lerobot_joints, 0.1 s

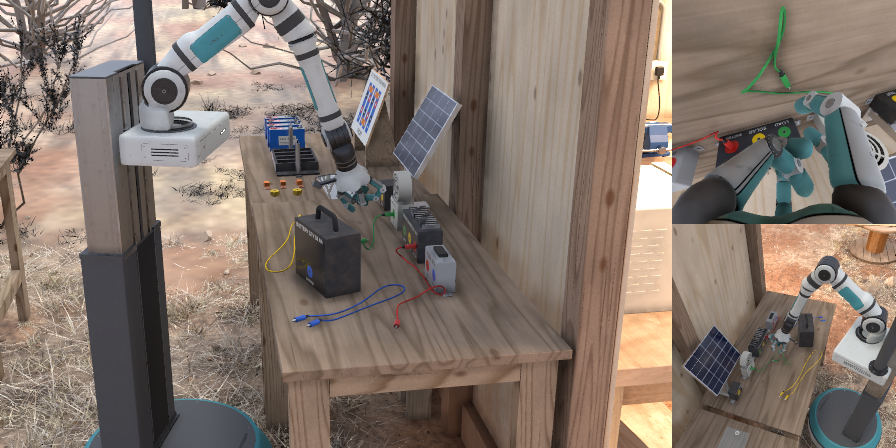R joints -15 44 117 85 13 -114, 549 188 116, 24 30 -92, 65 65 38, 46, tips 0 32 90, 33 -11 147, 20 28 146, -16 22 108, 18 6 106. Torso joints 872. Base. Camera 848 -2126 897, -15 93 -33, 99 16 -1
{"j1.pos": -14.5, "j2.pos": 43.6, "j3.pos": 117.0, "j4.pos": 85.2, "j5.pos": 13.5, "j6.pos": -113.8, "grip.pos": 29, "thumb_x.pos": 0.0, "thumb_y.pos": 31.6, "thumb_z.pos": 90.3, "index_x.pos": 32.7, "index_y.pos": -10.9, "index_z.pos": 146.6, "middle_x.pos": 20.5, "middle_y.pos": 27.7, "middle_z.pos": 146.4, "ring_x.pos": -16.1, "ring_y.pos": 21.7, "ring_z.pos": 107.9, "little_x.pos": 18.2, "little_y.pos": 5.6, "little_z.pos": 106.1, "t1.pos": 872.0, "forward.pos": 0.0, "left.pos": 0.0, "turn_left.pos": 0.0}

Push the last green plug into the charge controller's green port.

{"j1.pos": -13.9, "j2.pos": 44.0, "j3.pos": 118.8, "j4.pos": 99.0, "j5.pos": 14.8, "j6.pos": -112.0, "grip.pos": 28, "thumb_x.pos": 0.0, "thumb_y.pos": 27.9, "thumb_z.pos": 100.7, "index_x.pos": 32.8, "index_y.pos": -10.9, "index_z.pos": 146.5, "middle_x.pos": 19.9, "middle_y.pos": 27.9, "middle_z.pos": 146.3, "ring_x.pos": -16.1, "ring_y.pos": 21.8, "ring_z.pos": 107.9, "little_x.pos": 23.4, "little_y.pos": 7.9, "little_z.pos": 91.2, "t1.pos": 872.0, "forward.pos": 0.0, "left.pos": 0.0, "turn_left.pos": 0.0}
